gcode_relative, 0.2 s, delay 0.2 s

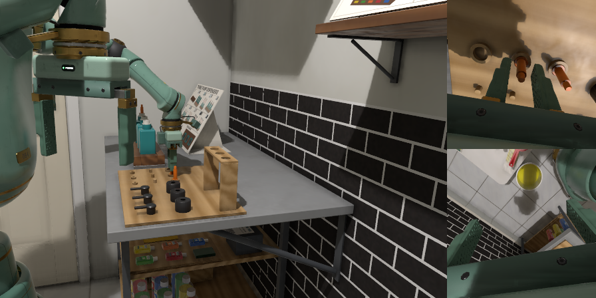R 385 -314 257, -1 0 -100, -94 34 0, 110. L 445 344 43, 1 0 -100, 26 -97 1, 28. Base. Camera 536 -784 375, 6 97 -23, 100 -6 3

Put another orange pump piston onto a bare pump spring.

T2 G91 G1 X0.0 Y0.0 Z0.0 A0.0 B0.0 C0.0 S0.0
